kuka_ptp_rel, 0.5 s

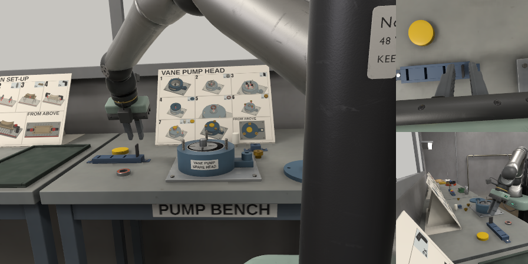R joints -57 48 -16 68 -10 48 53, 571 481 81, 44 0 -90, 0 -100 0, 21. Torso joints 478. Camera -237 225 272, 97 9 -22, 8 -100 -4

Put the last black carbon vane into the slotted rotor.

PTP_REL {A1 -0.10, A2 0.59, A3 -0.07, A4 0.77, A5 -0.07, A6 -1.29, A7 0.43}
